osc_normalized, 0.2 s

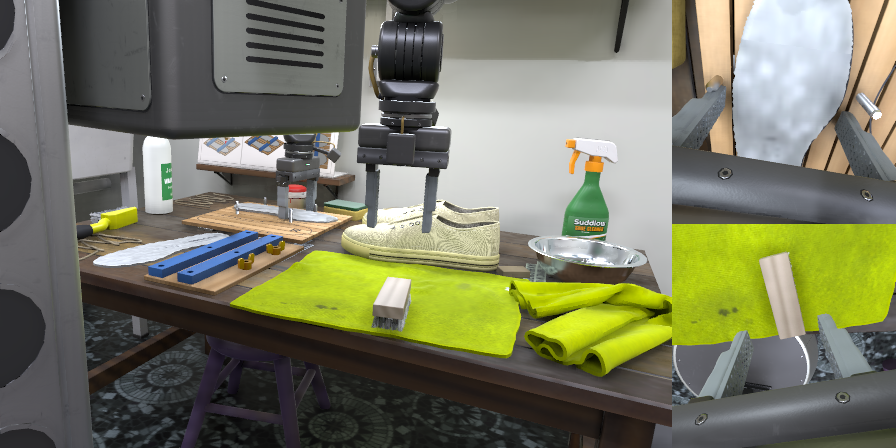R 367 -68 134, 0 0 -100, 43 -90 0, 60. L 665 396 28, -1 0 -100, -99 -16 1, 100. Base. Camera -210 -432 291, 75 61 -24, 64 -77 4

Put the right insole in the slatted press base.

[0.000, 0.000, 0.000, 0.000, 0.000, 0.000, -0.09, -0.004, 0.003, 0.167, 0.000, 0.000, 0.000, -0.89, 0.000, 0.000, 0.000]
